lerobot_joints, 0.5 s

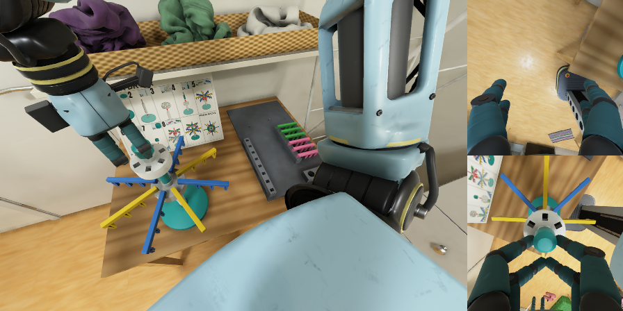R joints 148 13 -116 98 -34 79 58, 365 -1 340, -1 1 -100, -99 -13 1, 26, tips 19 -21 130, 19 21 131, -19 7 126, -19 -5 126. L joints 22 102 -11 123 -74 94 -60, 353 379 236, 0 0 -100, 0 -100 0, 112, tips 19 66 131, 19 -66 131, -19 -66 131, -19 66 131. Torso joints 631. Base. Head -38 54. Camera 110 -43 572, 46 -36 -81, -62 -79 0
{"right_j1.pos": 147.8, "right_j2.pos": 13.4, "right_j3.pos": -116.3, "right_j4.pos": 98.4, "right_j5.pos": -34.1, "right_j6.pos": 79.4, "right_j7.pos": 58.0, "right_grip.pos": 23, "right_thumb_x.pos": 18.9, "right_thumb_y.pos": -21.1, "right_thumb_z.pos": 130.1, "right_index_x.pos": 18.6, "right_index_y.pos": 20.8, "right_index_z.pos": 130.7, "right_middle_x.pos": -18.6, "right_middle_y.pos": 6.6, "right_middle_z.pos": 126.1, "right_ring_x.pos": -18.6, "right_ring_y.pos": -4.9, "right_ring_z.pos": 126.0, "left_j1.pos": 22.4, "left_j2.pos": 102.0, "left_j3.pos": -10.5, "left_j4.pos": 122.9, "left_j5.pos": -74.0, "left_j6.pos": 94.1, "left_j7.pos": -59.9, "left_grip.pos": 100, "left_thumb_x.pos": 18.6, "left_thumb_y.pos": 66.1, "left_thumb_z.pos": 131.0, "left_index_x.pos": 18.6, "left_index_y.pos": -66.1, "left_index_z.pos": 131.0, "left_middle_x.pos": -18.6, "left_middle_y.pos": -66.1, "left_middle_z.pos": 131.0, "left_ring_x.pos": -18.6, "left_ring_y.pos": 66.1, "left_ring_z.pos": 131.0, "t1.pos": 631.2, "forward.pos": 0.0, "left.pos": 0.0, "turn_left.pos": 0.0, "pan.pos": -38.0, "tilt.pos": 54.0}

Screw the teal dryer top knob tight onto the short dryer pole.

{"right_j1.pos": 151.3, "right_j2.pos": 12.2, "right_j3.pos": -122.5, "right_j4.pos": 97.3, "right_j5.pos": -31.3, "right_j6.pos": 77.0, "right_j7.pos": 124.8, "right_grip.pos": 9, "right_thumb_x.pos": 19.0, "right_thumb_y.pos": -5.6, "right_thumb_z.pos": 124.6, "right_index_x.pos": 18.6, "right_index_y.pos": -3.2, "right_index_z.pos": 120.7, "right_middle_x.pos": -18.6, "right_middle_y.pos": -0.9, "right_middle_z.pos": 122.1, "right_ring_x.pos": -18.6, "right_ring_y.pos": 2.1, "right_ring_z.pos": 122.0, "left_j1.pos": 22.6, "left_j2.pos": 102.1, "left_j3.pos": -10.8, "left_j4.pos": 122.9, "left_j5.pos": -73.9, "left_j6.pos": 94.0, "left_j7.pos": -59.9, "left_grip.pos": 100, "left_thumb_x.pos": 18.6, "left_thumb_y.pos": 66.1, "left_thumb_z.pos": 131.0, "left_index_x.pos": 18.6, "left_index_y.pos": -66.1, "left_index_z.pos": 131.0, "left_middle_x.pos": -18.6, "left_middle_y.pos": -66.1, "left_middle_z.pos": 131.0, "left_ring_x.pos": -18.6, "left_ring_y.pos": 66.1, "left_ring_z.pos": 131.0, "t1.pos": 631.9, "forward.pos": 0.0, "left.pos": 0.0, "turn_left.pos": 0.0, "pan.pos": -37.9, "tilt.pos": 54.0}
